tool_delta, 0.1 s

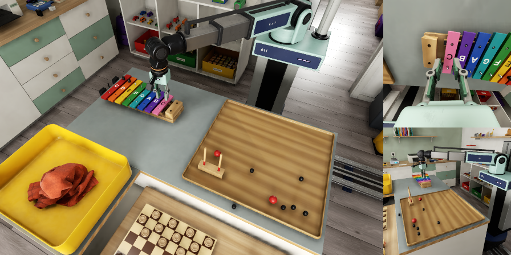R -129 704 784, -1 100 0, -95 -1 30, 27. Camera 812, 0 76 65, 100 0 0

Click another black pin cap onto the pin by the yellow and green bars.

R529432500501501493500
